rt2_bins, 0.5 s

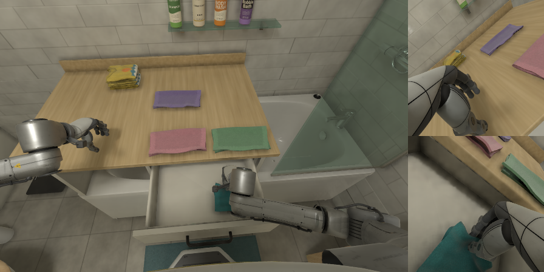R 432 -132 761, -16 -1 -99, 99 0 -16, 4, tips 17 41 134, 25 61 135, 7 62 136, -11 55 132. L 573 353 953, 9 -2 -100, -98 17 -9, 55, tips 13 -15 134, 25 -87 135, 6 -87 135, -12 -87 131. Base. Head -5 52. Camera 129 -5 1515, 61 -5 -79, -8 -100 0

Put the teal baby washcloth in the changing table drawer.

0 141 128 107 129 107 129 255 128 128 128 128 128 128 128 128 128 128 128 128 128 128 128 128 128 128 119 128 128 128 128 128 128 128 128 128 128 128 128 128 128 128 128 128
